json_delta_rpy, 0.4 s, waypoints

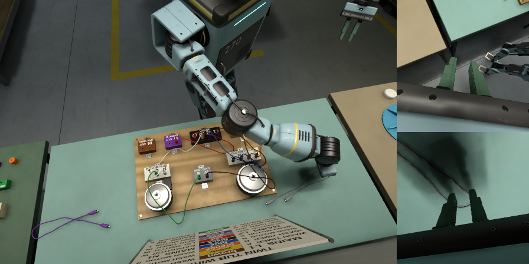R 637 -104 17, 18 24 -95, -78 63 1, 23. L 378 343 230, 21 -53 -82, -93 -36 -1, 23. Base. Camera 546 -642 916, -37 30 -88, 70 71 -5

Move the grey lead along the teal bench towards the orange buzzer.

{"right": {"position": {"x": -0.1, "y": -0.4, "z": -16.3}, "rotation": {"roll": 0.0, "pitch": -0.1, "yaw": 0.0}}, "left": {"position": {"x": -0.1, "y": 0.0, "z": 0.1}}, "base": {"forward": -0.2, "left": -0.4, "turn_left": 0.0}}
